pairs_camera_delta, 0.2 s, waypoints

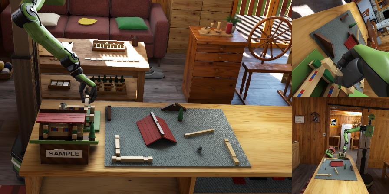R -296 19 1808, -11 99 10, 98 9 16, 14, tips 15 32 125, 24 62 125, 7 61 125, -10 43 56. Base. Camera 1036, 8 -87 -49

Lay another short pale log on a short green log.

position x=-2 y=-1 z=-1 rotation rx=+0.0 ry=+0.1 rz=-0.1 grip=-14 thumb thumb_x=+1 thumb_y=+9 thumb_z=-2 index index_x=+0 index_y=-3 index_z=-1 middle middle_x=+0 middle_y=-5 middle_z=-2 ring ring_x=+0 ring_y=-1 ring_z=+1
